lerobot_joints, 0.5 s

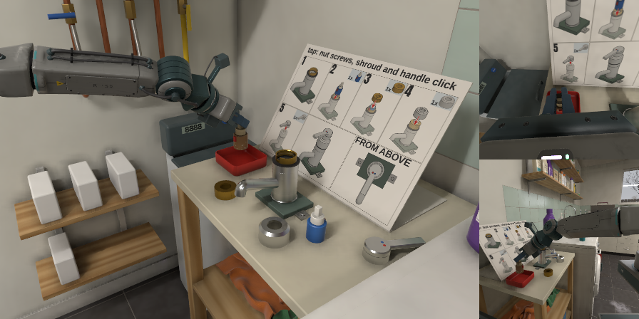R joints -60 69 -83 98 104 36 137, 748 90 897, 77 -14 -62, -19 -98 -1, 9. Torso joints 398. Base. Camera 97 -405 1235, 70 54 -47, 61 -80 -1
{"j1.pos": -60.2, "j2.pos": 69.2, "j3.pos": -82.8, "j4.pos": 98.0, "j5.pos": 103.5, "j6.pos": 35.8, "j7.pos": 137.5, "grip.pos": 8, "t1.pos": 398.1, "forward.pos": 0.0, "left.pos": 0.0, "turn_left.pos": 0.0}

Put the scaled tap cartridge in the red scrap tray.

{"j1.pos": -59.9, "j2.pos": 70.6, "j3.pos": -80.7, "j4.pos": 98.7, "j5.pos": 107.6, "j6.pos": 34.5, "j7.pos": 134.6, "grip.pos": 0, "t1.pos": 398.0, "forward.pos": 0.0, "left.pos": 0.0, "turn_left.pos": 0.0}
